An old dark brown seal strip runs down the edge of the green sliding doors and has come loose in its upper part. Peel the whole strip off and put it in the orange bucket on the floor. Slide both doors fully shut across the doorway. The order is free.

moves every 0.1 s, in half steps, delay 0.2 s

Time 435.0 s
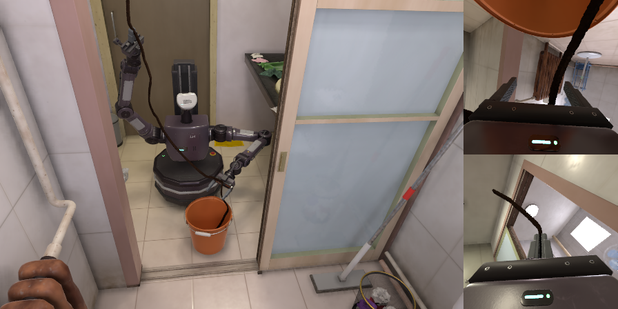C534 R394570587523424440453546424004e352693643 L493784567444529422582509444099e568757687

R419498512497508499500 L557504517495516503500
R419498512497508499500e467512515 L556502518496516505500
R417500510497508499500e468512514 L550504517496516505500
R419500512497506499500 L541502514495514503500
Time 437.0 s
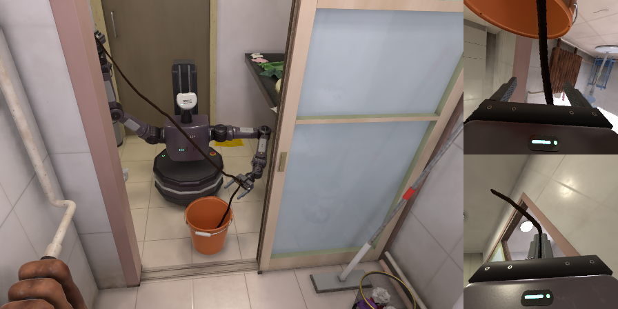C534 R348570593513420442444543429004e338700648 L513785573429521433569509429099e568755697

hold
hold
hold
hold
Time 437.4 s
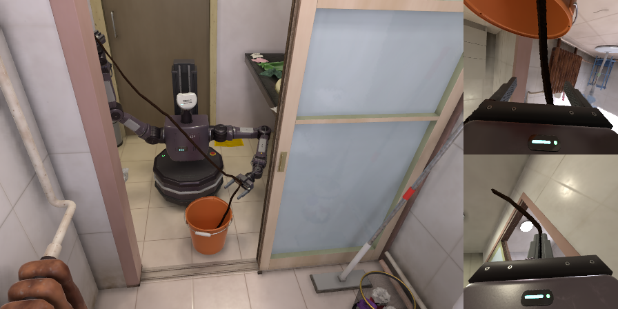C534 R348570593513420442444543429004e338700648 L513785573429521433569509429099e568755697

hold
hold
hold
hold
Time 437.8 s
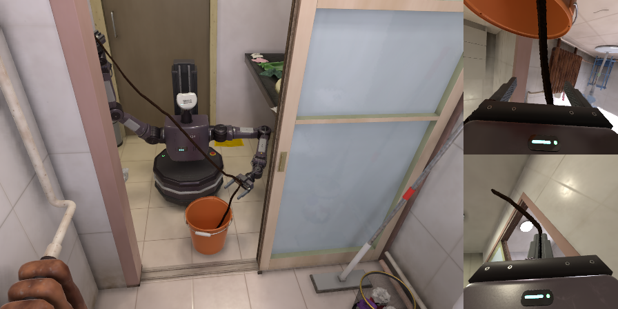C534 R348570593513420442444543429004e338700648 L513785573429521433569509429099e568755697

hold
hold
hold
hold
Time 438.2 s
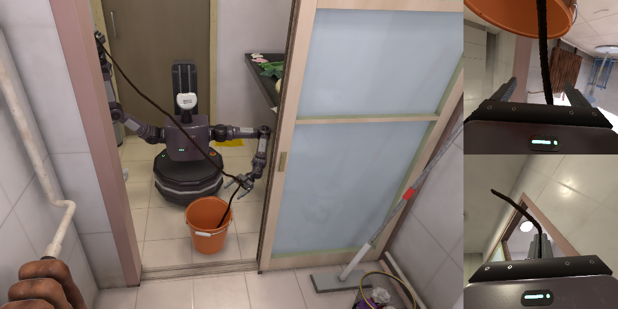C534 R348570593513420442444543429004e338700648 L513785573429521433569509429099e568755697

hold
hold
hold
hold
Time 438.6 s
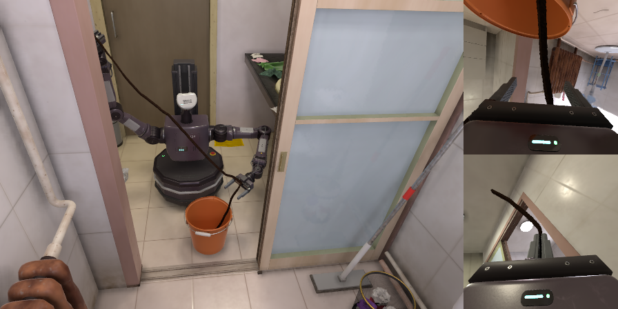C534 R348570593513420442444543429004e338700648 L513785573429521433569509429099e568755697

hold
hold
R497498502 L498500501500502500500
R491498504498502501500 L497500502498504501503
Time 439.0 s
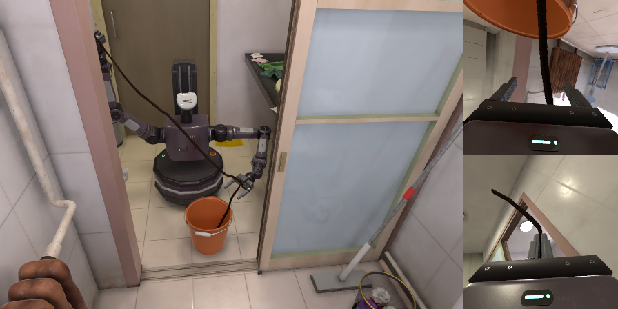C534 R348570593513420442444543429004e338700648 L513785573429521433569509429099e568755697

R483500504498504501500 L498502504498508501500
R475500505497506499500 L499504506498510501500
R470498506497508499500 L497502507498510501500
R467498505500508500500 L496504508497512502500
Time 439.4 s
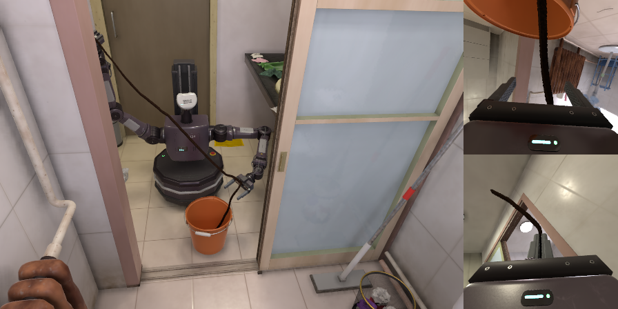C534 R345571593512419442442542430004e337700648 L513786573425520437566509425102e568756695

R465498505500508500500 L497504507498514504500
R466500504497508499500 L497504507499514503500
R466500504497508499500 L496504508498512501500
R465498505497508499500 L496504508497512502503
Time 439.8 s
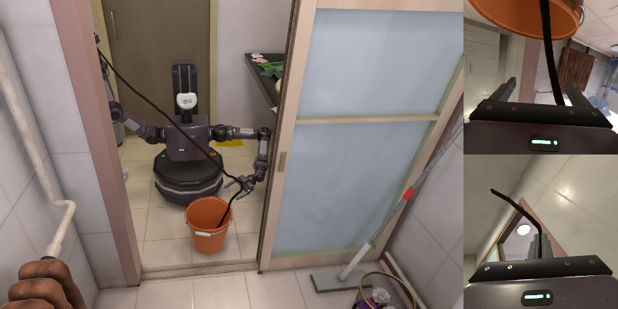C534 R338570594508419442439541433004e337700649 L512787575419518444558509419102e568757693

R464498507497508499500 L496504508498514504500
R466500506500508500500 L497504507498512504500
R467500505500508500500 L497504507499510503500
R475498505498506501500 L497504507498510501500
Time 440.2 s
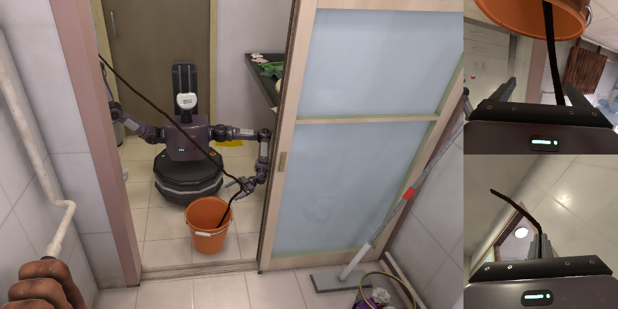C534 R330571595505418443435541436004e336700650 L512788576414515452550509414105e568757690

R482498502500504500500 L498502504498508501500
R488498503500504500500
L501500502500502500500
hold
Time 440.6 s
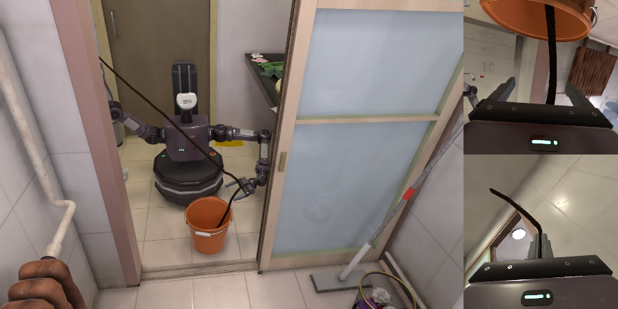C534 R326570595503418443433541438004e336700651 L511789577411514456545509411105e568758688

hold
hold
hold
hold
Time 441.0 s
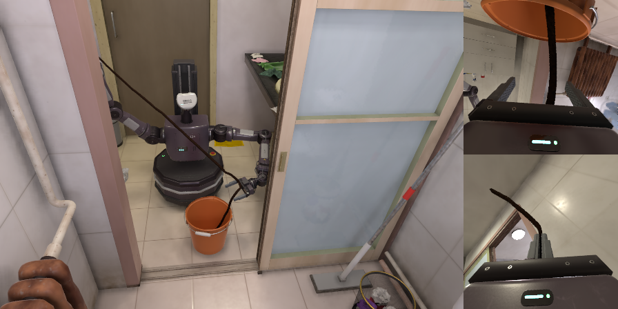C534 R326570595503418443432541438004e336700651 L511789577411515457545509411105e568758688

hold
hold
hold
hold
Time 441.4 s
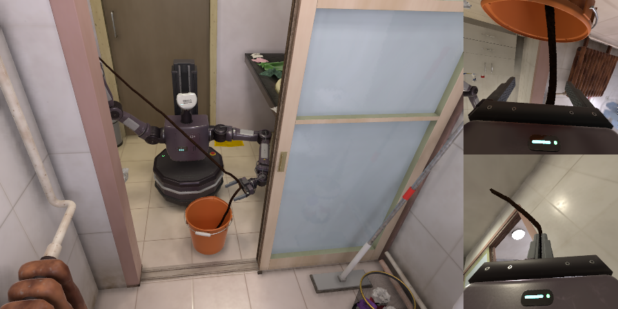C534 R326570595503418443433541438004e336700651 L511789577411515457545509411105e568758688

hold
hold
hold
hold
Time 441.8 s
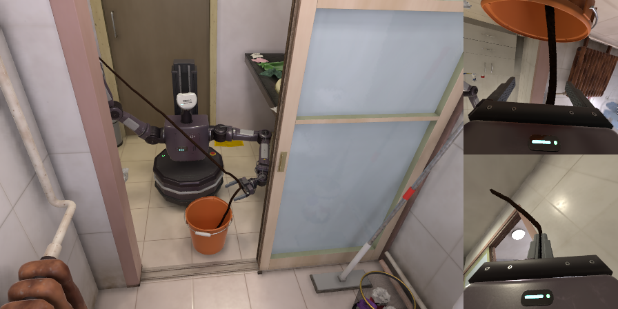C534 R326570595503418443433541438004e336700651 L511789577411515457545509411105e568758688

L507502503
L515506504
L522510507
L527514508
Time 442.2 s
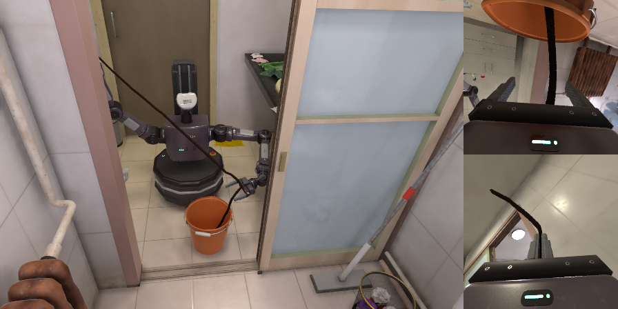C534 R326570595503418443433541438004e336700651 L513790577411515457545509411105e568758688

L530514509
L530514509
L524512508
L516508506
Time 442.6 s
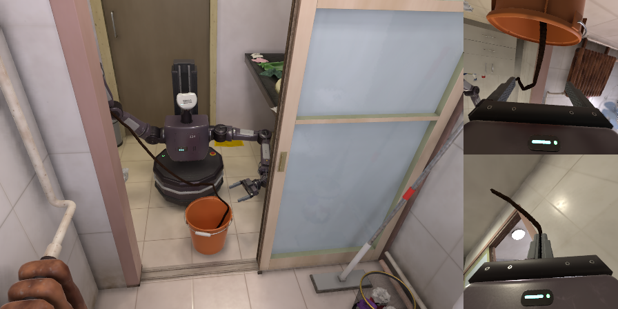C534 R326570595503418443433541438004e336700651 L519793579411514457545509411105e568758689

L508504502
hold
L498498501
hold
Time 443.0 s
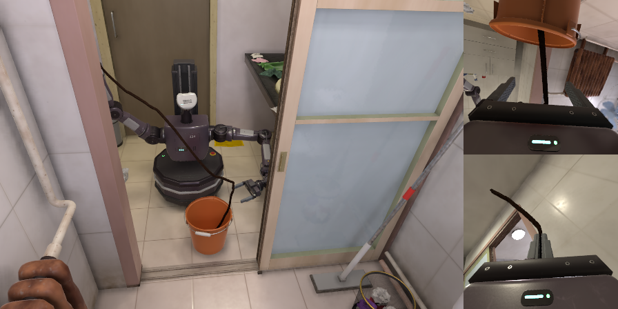C534 R326570595503418443433541438004e336700651 L522795580411514457545509411105e568758689

hold
hold
hold
hold
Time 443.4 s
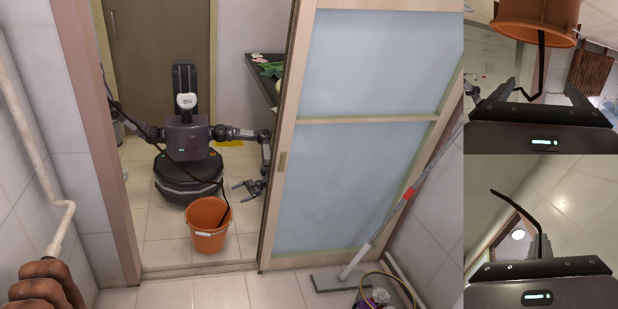C534 R326570595503418443433541438004e336700651 L521795580411514457545509411105e568758689

hold
hold
hold
hold
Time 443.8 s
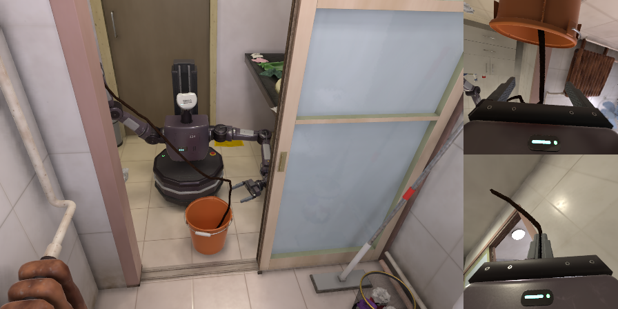C534 R326570595503418443433541438004e336700651 L521795580411514457545509411105e568758689

hold
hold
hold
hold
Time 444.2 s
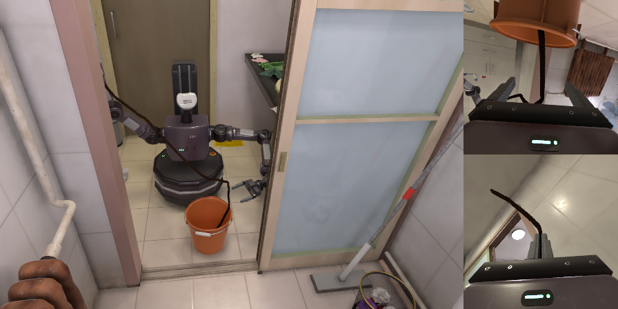C534 R326570595503418443433541438004e336700651 L521795580411514457545509411105e568758689

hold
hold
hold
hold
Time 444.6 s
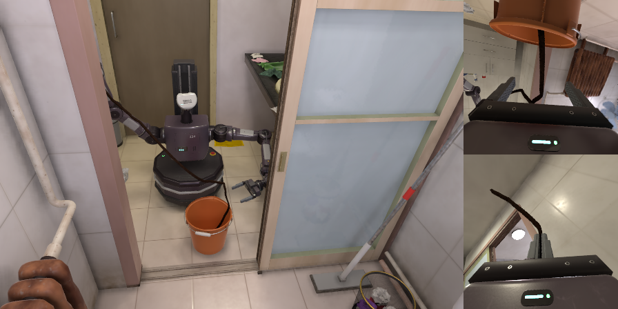C534 R326570595503418443433541438004e336700651 L521795580411514457545509411105e568758689

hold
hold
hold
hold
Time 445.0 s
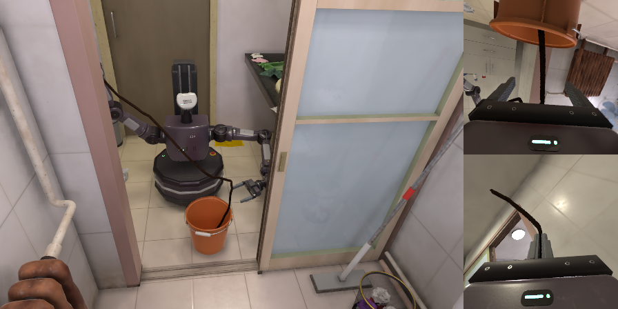C534 R326570595503418443433541438004e336700651 L521795580411514457545509411105e568758689

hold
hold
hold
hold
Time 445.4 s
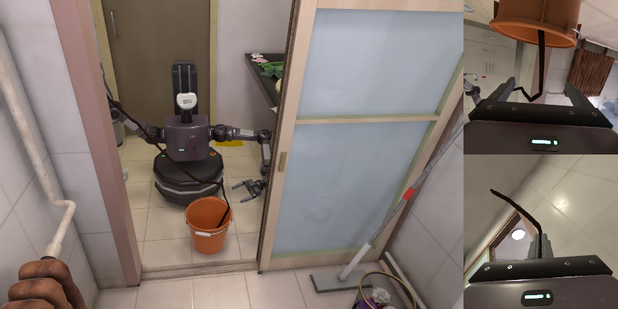C534 R326570595503418443433541438004e336700651 L521795580411514457545509411105e568758689

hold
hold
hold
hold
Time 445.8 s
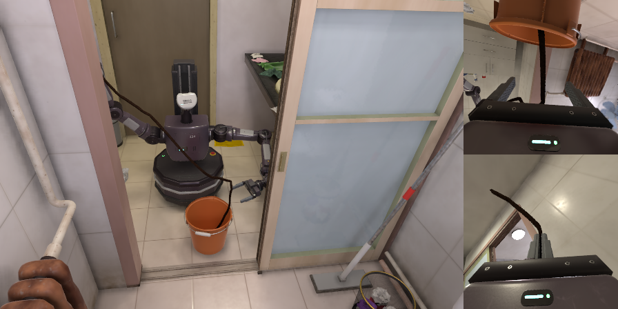C534 R326570595503418443433541438004e336700651 L521795580411514457545509411105e568758689

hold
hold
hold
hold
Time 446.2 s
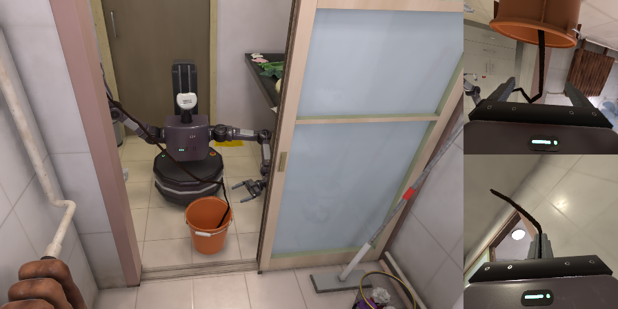C534 R326570595503418443433541438004e336700651 L521795580411514457545509411105e568758689

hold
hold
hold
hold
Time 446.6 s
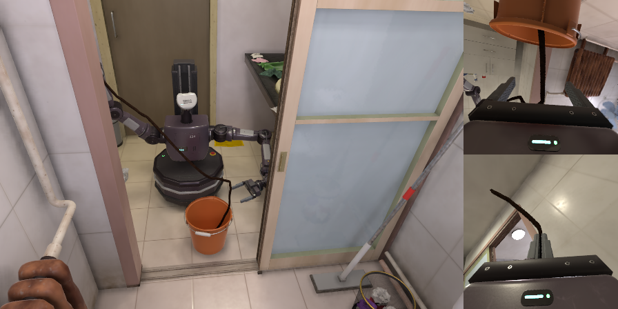C534 R326570595503418443433541438004e336700651 L521795580411514457545509411105e568758689

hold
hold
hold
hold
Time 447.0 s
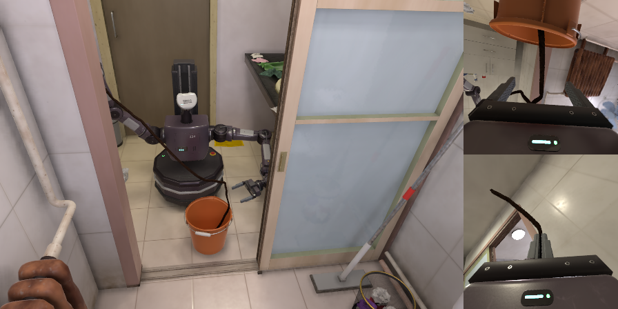C534 R326570595503418443433541438004e336700651 L521795580411514457545509411105e568758689

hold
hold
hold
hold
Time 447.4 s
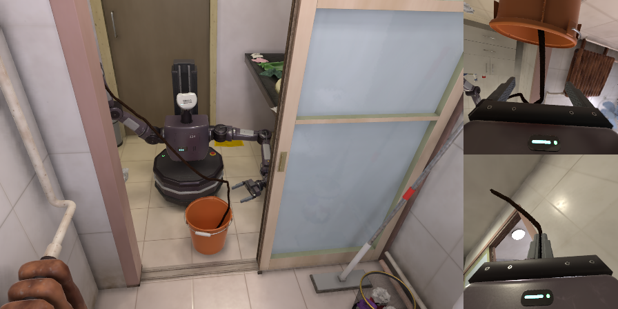C534 R326570595503418443433541438004e336700651 L521795580411514457545509411105e568758689

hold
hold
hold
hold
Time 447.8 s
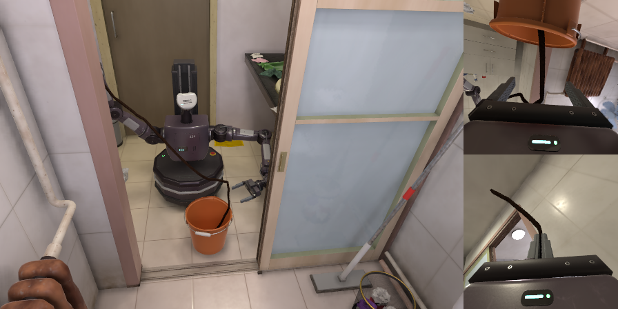C534 R326570595503418443433541438004e336700651 L521795580411514457545509411105e568758689

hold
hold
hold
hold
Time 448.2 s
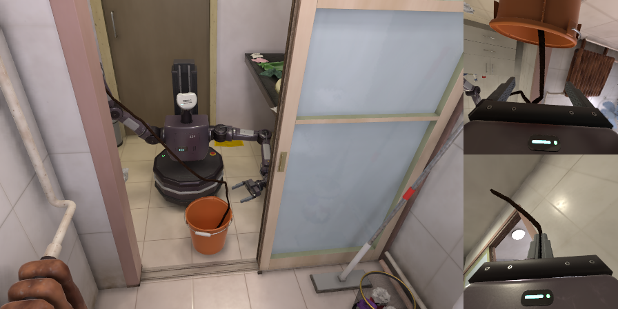C534 R326570595503418443433541438004e336700651 L521795580411514457545509411105e568758689

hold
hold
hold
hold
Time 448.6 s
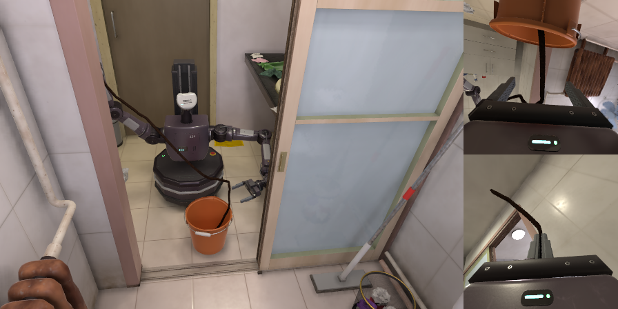C534 R326570595503418443433541438004e336700651 L521795580411514457545509411105e568758689

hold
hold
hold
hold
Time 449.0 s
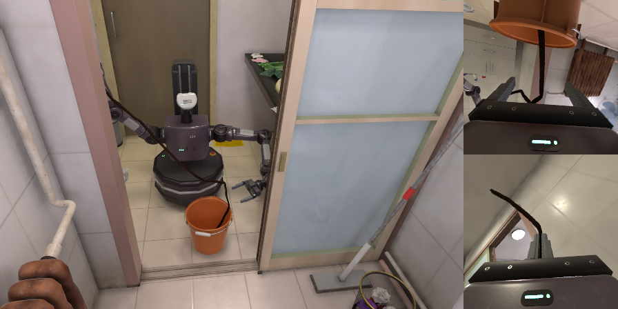C534 R326570595503418443433541438004e336700651 L521795580411514457545509411105e568758689

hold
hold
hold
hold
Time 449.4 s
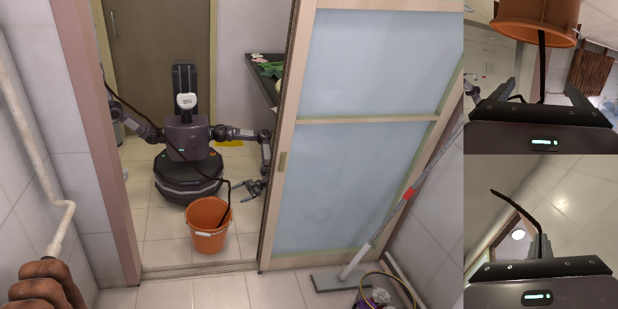C534 R326570595503418443433541438004e336700651 L521795580411514457545509411105e568758689

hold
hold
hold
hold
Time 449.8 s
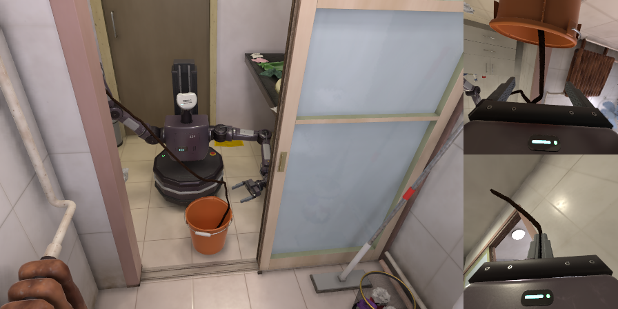C534 R326570595503418443433541438004e336700651 L521795580411514457545509411105e568758689

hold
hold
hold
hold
